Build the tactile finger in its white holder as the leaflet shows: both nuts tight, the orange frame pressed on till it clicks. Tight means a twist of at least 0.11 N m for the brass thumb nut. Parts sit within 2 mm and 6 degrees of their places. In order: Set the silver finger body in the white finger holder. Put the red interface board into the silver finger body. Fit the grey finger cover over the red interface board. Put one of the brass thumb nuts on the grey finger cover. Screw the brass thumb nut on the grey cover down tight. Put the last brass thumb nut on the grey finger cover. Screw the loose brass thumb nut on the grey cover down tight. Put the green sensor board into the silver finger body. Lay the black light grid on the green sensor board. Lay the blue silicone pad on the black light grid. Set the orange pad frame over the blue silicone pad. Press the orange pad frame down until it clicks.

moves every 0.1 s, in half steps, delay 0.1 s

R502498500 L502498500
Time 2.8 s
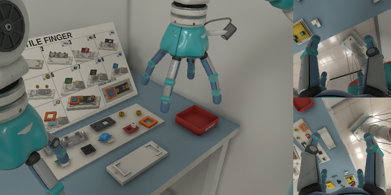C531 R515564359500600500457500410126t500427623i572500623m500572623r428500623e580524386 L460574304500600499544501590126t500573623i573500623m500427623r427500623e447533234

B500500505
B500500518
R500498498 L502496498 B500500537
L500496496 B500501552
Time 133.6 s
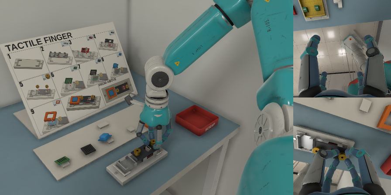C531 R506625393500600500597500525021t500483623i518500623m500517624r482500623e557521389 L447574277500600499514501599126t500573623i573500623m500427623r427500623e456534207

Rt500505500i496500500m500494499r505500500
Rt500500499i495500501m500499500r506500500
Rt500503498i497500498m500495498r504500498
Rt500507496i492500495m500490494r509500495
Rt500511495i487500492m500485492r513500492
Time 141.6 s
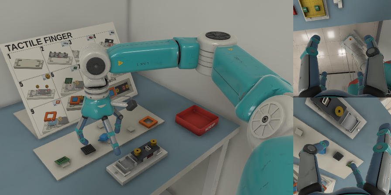C531 R464617385502600498421500438072t500453623i596500608m500538623r404500608e532566397 L447574277500600499514500599126t500573623i573500623m500427623r427500623e456534207

R409506478498476498500t500509500m500495500
R425528484500480500500t500512500m500495500
R449544488500486500500t500512500m500496500
R478544495t500506500m500498500
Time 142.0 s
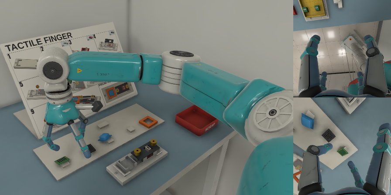C531 R447619382503600497432500427055t500462623i596500608m500530623r404500608e517571392 L447574277500600499514500599126t500573623i573500623m500427623r427500623e457534207

R496532498t500503499i499500501m500492498r501500501
R504518500t500504500i500500501m500499500r500500499
Rt500504499i499500501m500495499r501500500
Rt500501500i500500499m500502501r500500499
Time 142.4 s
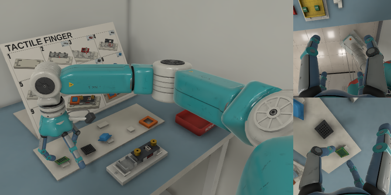C531 R444627381504600497434500425041t500471623i596500608m500525622r405500609e514575390 L447574277500600499514501599126t500573623i573500623m500427623r427500623e456534207

Rt500501500
Ri502500498r498500498
Rr498500498
R502496500t500501500r498500498
Rr496500496
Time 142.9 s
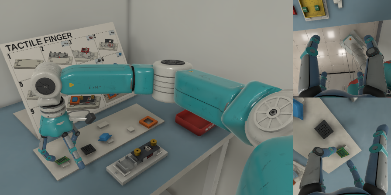C531 R444627381503600497433500425040t500473623i594500610m500526623r409500613e514575390 L447574277500600499514501599126t500573623i573500623m500427623r427500623e456534207

Ri503500497
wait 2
R500500500500504500500
R498504500500508500500
R496510498498512498500
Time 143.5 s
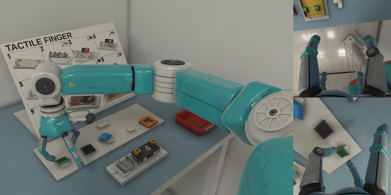C531 R444628381503600497431500427040t500473623i594500610m500526623r408500612e514575390 L447574277500600499514501599126t500573623i573500623m500427623r427500623e456534207

R498516498498514498500
R500522500
R502522500500504498500
R502514500
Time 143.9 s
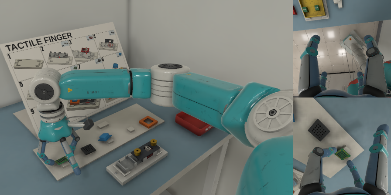C531 R443632381504600495427500432040t500473623i594500610m500526623r408500612e513577389 L447574277500600499514501599126t500573623i573500623m500427623r427500623e456534207

R502504500500500500500
R502498500
Rt500503500i502500498m500496500
Rt500504500m500495500
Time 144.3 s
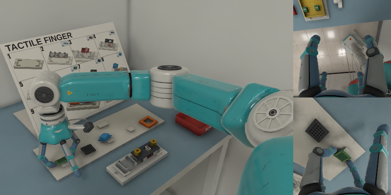C531 R443633381505600495427500432040t500473623i594500610m500526623r408500612e513578388 L447574277500600499514501599126t500573623i573500623m500427623r427500623e456534207

Rt500504500
Rt500504500m500495500
Rt500504500m500495500
Rt500504500m500495500
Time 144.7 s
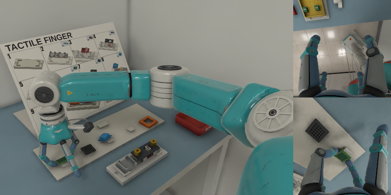C531 R443633381505600495427500432030t500478623i594500611m500521623r408500612e513578388 L447574277500600499514501599126t500573623i573500623m500427623r427500623e456534207

Rt500502499i502500498m500496498r496500497
Rt500505497i500500499m500491495r498500498
Rt500509496i497500502m500486493r502500501
Ri495500504m500487494r505500504
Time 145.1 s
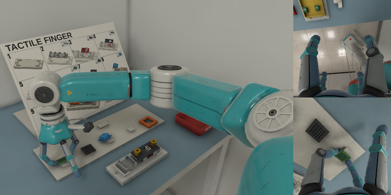C531 R443633381505600495427500432028t500478623i592500612m500520623r406500611e513578388 L447574277500600499514501599126t500573623i573500623m500427623r427500623e456534207

Ri496500503m500488495r505500504
Ri497500502r505500504
Ri498500501r506500504
hold
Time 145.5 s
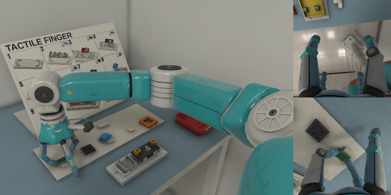C531 R443633381505600495426500432027t500479623i585500618m500519622r412500615e513578388 L447574277500600499514501599126t500573623i573500623m500427623r427500623e456534207

Ri501500499r506500504
R502494498r506500503
R502478498
R504460498500492502500t500507497m500492497r503500502
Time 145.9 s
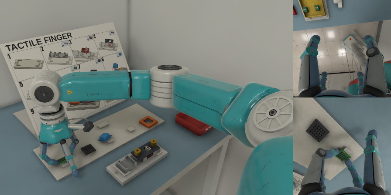C531 R443632381505600495426500432021t500482622i581500620m500516621r419500619e513578388 L447574277500600499514501599126t500573623i573500623m500427623r427500623e456534207

R514458499502460504500t500503499m500495498r503500501
R526464497502426504500t500504498m500493497r503500502
R532478496502406506500t500505498r502500501
R534490496502398506500m500492496r502500501
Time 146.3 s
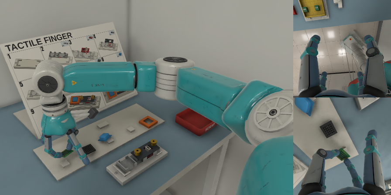C531 R447625381504600498457500410020t500482622i581500620m500515621r422500621e515574391 L447574277500600499514501599126t500573623i573500623m500427623r427500623e456534207

R536498496500398506500r501500500
R536498496498398506500
R536496496498396506500t500506497r501500500
R536496496496396506500
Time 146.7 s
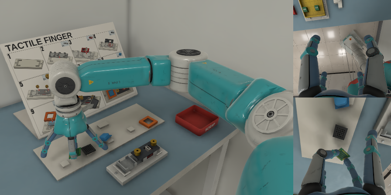C531 R455625380499600500541500409020t500482622i581500620m500515621r424500621e526569396 L447574277500600499514501599126t500573623i573500623m500427623r427500623e456534207

R536496496496394506500
R536498498494396506500
R536498498494396504500
R534498496494398502500
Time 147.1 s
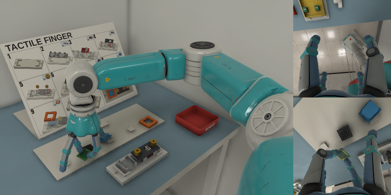C531 R463625379498600494593500464020t500482622i581500620m500515621r424500622e534565398 L447574277500600499514501599126t500573623i573500623m500427623r427500623e456534207

R534496496494396500500
R534496496494394498500
R534498496494396498500
R534498496494396496500
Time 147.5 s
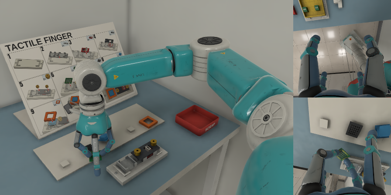C531 R470625378505599490592500540020t500482622i581500620m500515621r424500622e537563399 L447574277500600499514501599126t500573623i573500623m500427623r427500623e456534207

R534498496496396496500
R534498494496396494500
R536498494496396494500
R534496494498396494500
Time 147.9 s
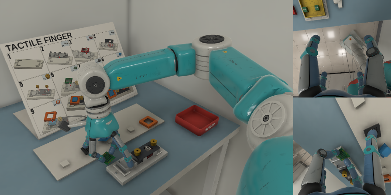C531 R477625377515599495537499593020t500482622i581500620m500515621r424500622e538562399 L447574277500600499514501599126t500573623i573500623m500427623r427500623e456534207

R534498494500396492500
R534498494502396492500
R534496496502402494500
R532498496502412494500
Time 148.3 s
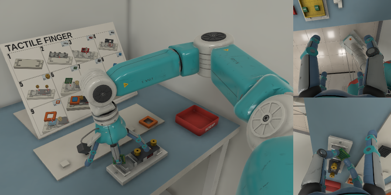C531 R484625376519598508470498596020t500482622i581500620m500515621r424500622e539561399 L447574277500600499514501599126t500573623i573500623m500427623r427500623e456534207

R524502495502432496500
R516506497502454498500
R508504500502478498500
R504500500500494500500
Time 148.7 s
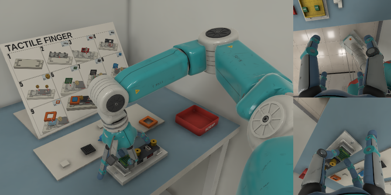C531 R488626376517597517431499573020t500482622i581500620m500515621r424500622e542558399 L447574277500600499514501599126t500573623i573500623m500427623r427500623e456534207

hold
hold
R498506504498498498500
R496516508494498498500
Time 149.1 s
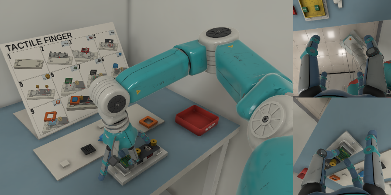C531 R488626376516597517431499572020t500482622i581500620m500515621r424500622e542558399 L447574277500600499514501599126t500573623i573500623m500427623r427500623e456534207

R498518506
R502514502
R502508500
hold
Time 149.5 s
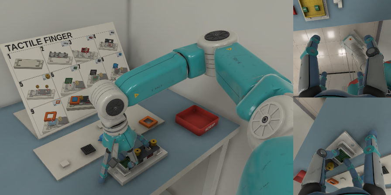C531 R488630377517598514430501572020t500482622i581500620m500515621r424500622e542560399 L447574277500600499514501599126t500573623i573500623m500427623r427500623e456534207

Rt500503498i506500496m500496498r495500498
Rt500497501i512500491m500504501r488500494
Rt500493501i511500492m500510502r484500491
Rt500492502i514500489m500511502
Rt500491502r492500494
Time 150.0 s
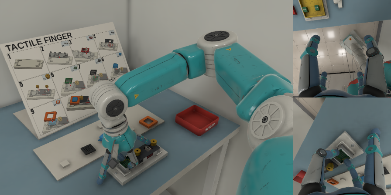C531 R488630377517598514430501572023t500481622i586500617m500518622r415500617e542560399 L447574277500600499514501599126t500573623i573500623m500427623r427500623e456534207

Ri508500493m500504501r494500495
Rt500499500i503500497r495500495
hold
Ri502500498r498500498
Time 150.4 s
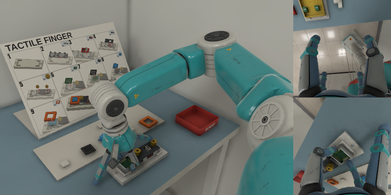C531 R488630377517598514430501572040t500473624i595500610m500526623r406500610e542560399 L447574277500600499514501599126t500573623i573500623m500427623r427500623e456534207

Rt500501500
hold
hold
R498480500
R492464504t500499500m500501500
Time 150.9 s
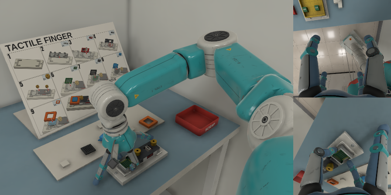C531 R488630377517598514430501572038t500474623i595500610m500526623r404500608e542560399 L447574277500600499514501599126t500573623i573500623m500427623r427500623e456534207

R469470518498506502500
R441484531494510504500
R424494540492514508500
R418498544494516508500
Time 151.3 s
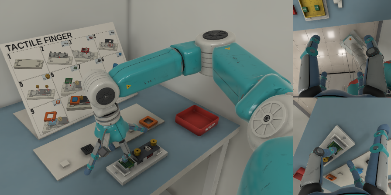C531 R478625382515598511434502575040t500473623i595500610m500527623r404500608e537562399 L447574277500600499514501599126t500573623i573500623m500427623r427500623e456534207

R422498542496514508500
R432498537496512508500
R451504526498508506500
R469508516500506504500
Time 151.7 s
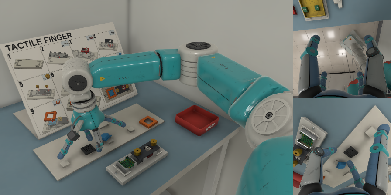C531 R463625390511599506442501581040t500473623i595500610m500527623r404500608e529567397 L447574277500600499514500599126t500573623i573500623m500427623r427500623e457534207

R486504509
hold
hold
hold
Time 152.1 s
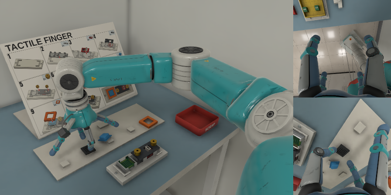C531 R459626392509599506444500583040t500473623i595500610m500527623r404500608e525569395 L447574277500600499514501599126t500573623i573500623m500427623r427500623e456534207

R502500500500496502500
R502504498498490502500
R504510498498486500500
R506516500500486500500
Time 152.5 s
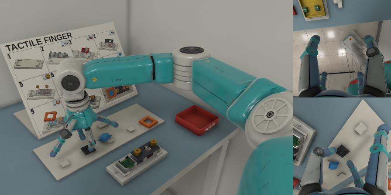C531 R459627392508600506440500580040t500473623i595500610m500527623r404500608e526569396 L447574277500600499514501599126t500573623i573500623m500427623r427500623e456534207

R504522500
R502524500500496502500
R502516500
R502504500500500500500
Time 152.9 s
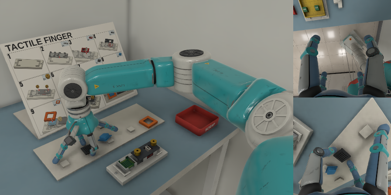C531 R459633392507600506435500576040t500473623i595500610m500527623r404500608e527571396 L447574277500600499514501599126t500573623i573500623m500427623r427500623e456534207

hold
Rt500505500i501500499m500495500
hold
Rt500505500m500494500
Rt500505500i502500498m500494500
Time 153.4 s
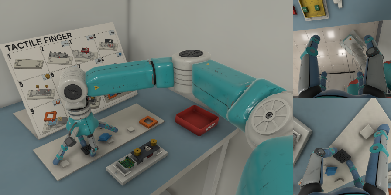C531 R459633392508600506436500576034t500476623i594500610m500524623r404500608e526571395 L447574277500600499514501599126t500573623i573500623m500427623r427500623e456534207

Rt500505500m500494500
Rt500502499m500497499
Rt500505497i501500499m500491496r502500502
Rt500508495i498500502m500486493r505500504
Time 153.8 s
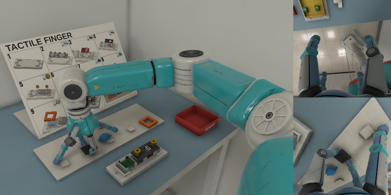C531 R459633392508600506436500576029t500479623i594500611m500521624r404500608e526571395 L447574277500600499514501599126t500573623i573500623m500427623r427500623e456534207

Rt500510495i495500504m500486493
Rt500510496i494500504m500486494r505500504
Ri494500504r505500504
Ri494500504r505500504
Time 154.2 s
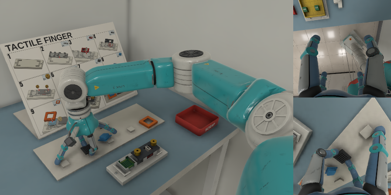C531 R459633392508600506436500576027t500479623i590500614m500520623r409500612e526571395 L447574277500600499514501599126t500573623i573500623m500427623r427500623e456534207

Rr506500504
R502494500r506500504
R504478500i494500504r506500504
R508462498r506500503
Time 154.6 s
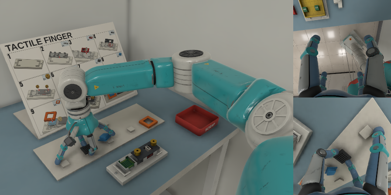C531 R459631392508600506436500576027t500480623i587500616m500520623r416500618e527570396 L447574277500600499514501599126t500573623i573500623m500427623r427500623e456534207

R531460484504498498500i494500503r506500503
R557468469506496494500i494500503
R578480458506496492500i495500503r505500502
R586492454508496492500i494500503
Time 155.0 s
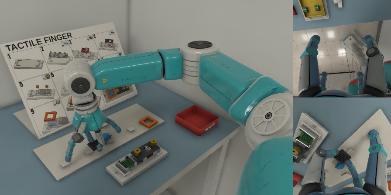C531 R467625388510599509434500575027t500480623i581500619m500520623r421500620e531566397 L447574277500600499514501599126t500573623i573500623m500427623r427500623e457534207

R586498454508494492500
R578498458506494492500
R559502469504496494500
R535506482
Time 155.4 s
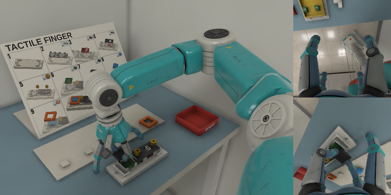C531 R486625378516598516431500572027t500480623i576500622m500520623r425500621e542558399 L447574277500600499514501599126t500573623i573500623m500427623r427500623e456534207

R516504491502500498500
R506500498
hold
hold
